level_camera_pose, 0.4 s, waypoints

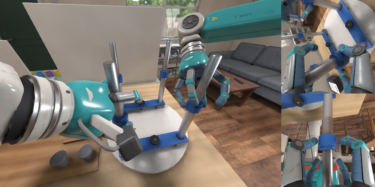R 148 158 179, 0 66 -76, 71 -53 -46, 64, tips 0 -39 123, 39 0 123, 0 39 123, -38 0 123. L -41 158 158, 41 65 64, 38 52 -76, 64, tips 0 39 123, 39 0 123, 0 -38 123, -39 0 123. Base. Head -8 36. Camera 1172, 0 59 81, 100 0 0
R537539295500566424571447454064t500500500i500500500m500500500r500500500 L490539289541565564538552424064t500500500i500500500m500500500r500500500 B500500500 E500500

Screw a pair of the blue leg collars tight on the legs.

R537539295499566425570447453054t500503500i497500500m500497500r503500500 L489539289541565564537552423054t500498500i497500500m500503500r504500500
